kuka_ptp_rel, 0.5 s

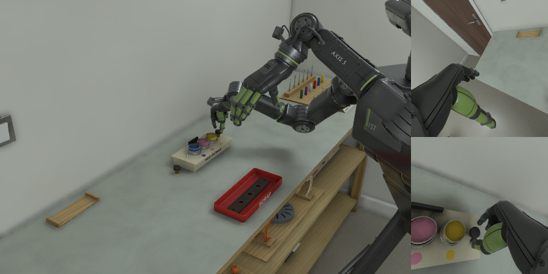R joints 7 41 24 96 4 -97 54, 378 -622 81, 0 -1 -100, 18 -98 1, 19, tips 15 23 125, 15 71 125, 6 43 74, -10 41 65, -22 40 59. L joints 114 18 -75 81 76 -99 59, 533 44 451, 0 0 -100, -100 0 0, 96, tips 15 12 123, 21 -106 124, 4 -106 125, -13 -107 122, -28 -104 102. Torso joints 450. Base. Camera 965 909 885, -29 -84 -46, -95 33 0

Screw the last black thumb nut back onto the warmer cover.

R: PTP_REL {A1 11.17, A2 -1.35, A3 -11.14, A4 -2.25, A5 -0.95, A6 -1.65, A7 -1.56}
R: GRIP(21.5)
R: SET_ring({ring_x 0.0, ring_y -1.1, ring_z -0.4})
R: SET_little({little_x 0.9, little_y -1.0, little_z 1.1})
